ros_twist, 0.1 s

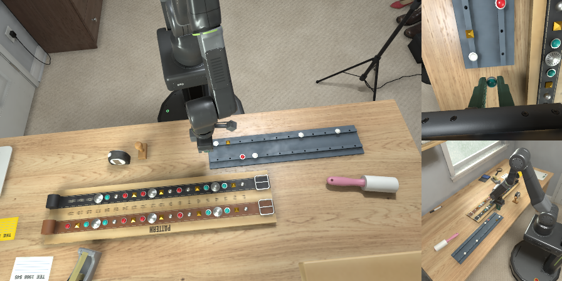R 486 -24 91, -1 1 -100, 99 -12 -1, 17. Base. Camera 870 -47 928, -43 5 -90, 21 98 -5

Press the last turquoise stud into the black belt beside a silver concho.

twist: {linear: {x: 0.041, y: -0.234, z: -0.001}, angular: {x: 0.00, y: 0.00, z: 0.00}}
gripper: {position: 0.000}
cmd_vel: {linear: {x: 0.000, y: 0.000}, angular: {z: 0.00}}
